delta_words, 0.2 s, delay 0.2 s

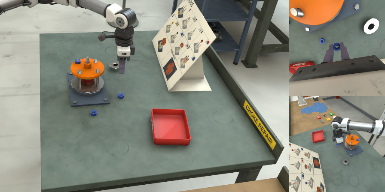R -15 804 1168, 0 100 0, -10 0 100, 21. Base. Camera 896, 6 62 78, 100 -10 0

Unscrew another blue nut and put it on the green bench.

R right 7 down 69 away 4 cw 26 close 21 B500500500
